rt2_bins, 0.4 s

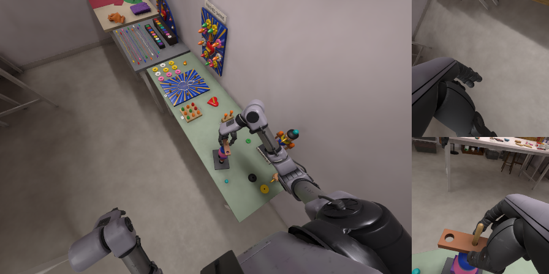R 391 -238 281, -34 16 -93, 52 86 -4, 14, tips 16 25 124, 22 63 126, 5 45 63, -12 43 56, -28 41 51. L 276 329 274, -34 28 -90, -93 1 36, 96, tips 15 12 123, 26 -105 124, 5 -106 125, -16 -106 122, -40 -102 103. Base. Head -28 66. Camera 213 -28 935, 36 -19 -91, -47 -88 0

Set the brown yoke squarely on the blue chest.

0 128 128 103 128 128 128 255 128 128 128 128 128 128 128 128 129 128 128 128 128 128 128 128 128 128 128 128 128 0 128 128 128 128 128 128 128 128 128 128 128 128 128 128 128 128 128 128 128 128
